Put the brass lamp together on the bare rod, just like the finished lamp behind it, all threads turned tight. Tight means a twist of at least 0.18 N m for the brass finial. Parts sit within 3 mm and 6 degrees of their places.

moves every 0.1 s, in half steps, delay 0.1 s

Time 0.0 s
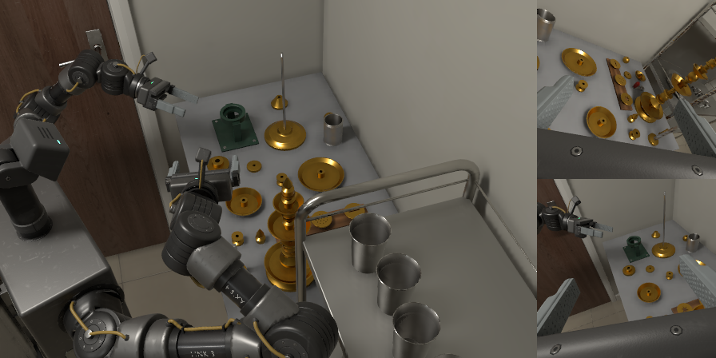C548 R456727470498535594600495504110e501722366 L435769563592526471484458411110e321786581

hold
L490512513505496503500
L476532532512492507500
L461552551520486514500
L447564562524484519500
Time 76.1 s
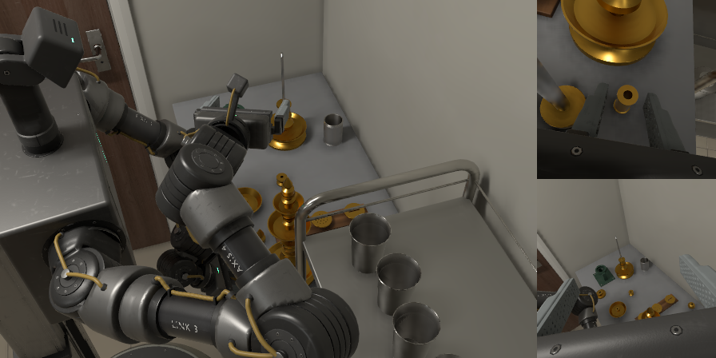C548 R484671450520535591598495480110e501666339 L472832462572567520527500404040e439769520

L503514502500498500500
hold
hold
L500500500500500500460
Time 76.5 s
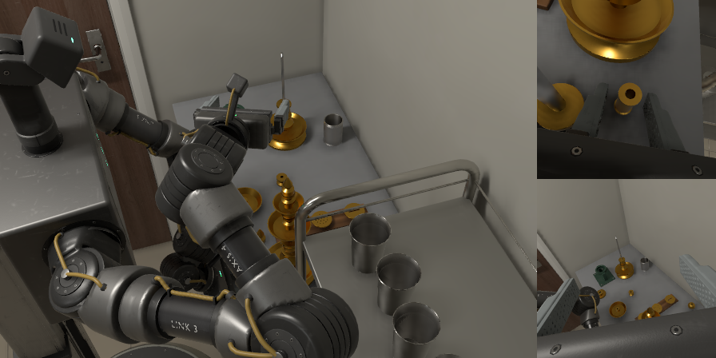C548 R484671450520535591598495480110e501666339 L473834462571567520528500404040e440769519

hold
hold
hold
hold
hold
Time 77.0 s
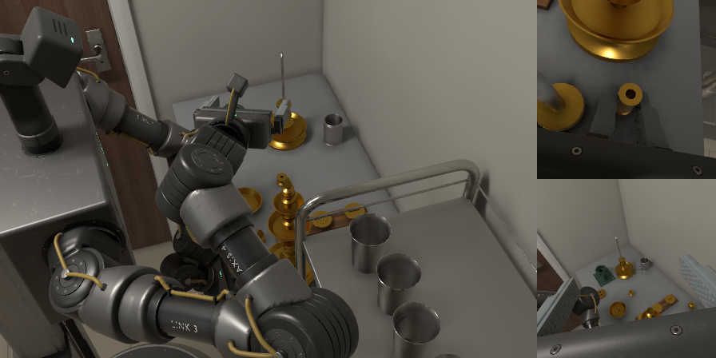C548 R484671450520535591598495480110e501666339 L473834462571567520528500404019e440769519

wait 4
L501500503
hold
hold
hold
L498474499
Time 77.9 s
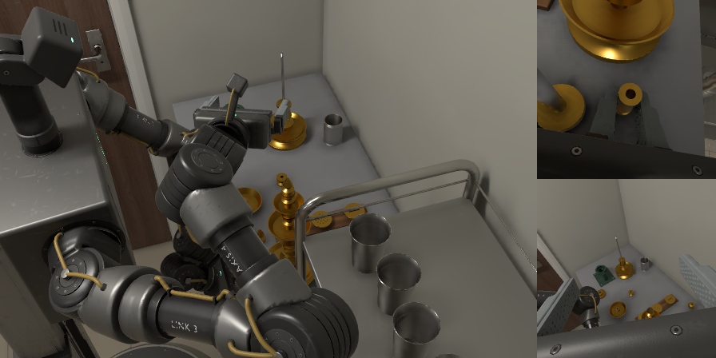C548 R484671450520535591598495480110e501666339 L473833462571567520528500404019e440768519

L498446499
L499416502
L500400507
L502390515
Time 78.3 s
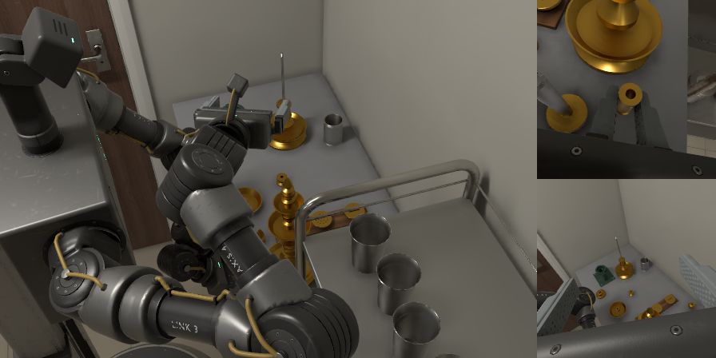C548 R484671450520535591598495480110e501666338 L473819462571568520528500404019e431774525

L507390527501502498500
L510402550
L514418571
L518440592
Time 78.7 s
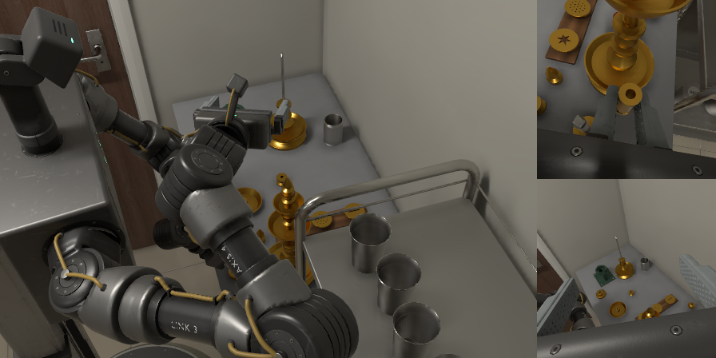C548 R484671450520535591598495480110e501666338 L475800471571567520527500404019e421778532

L521458603e460478588
L521470610
L523476611
L523480611500496500500
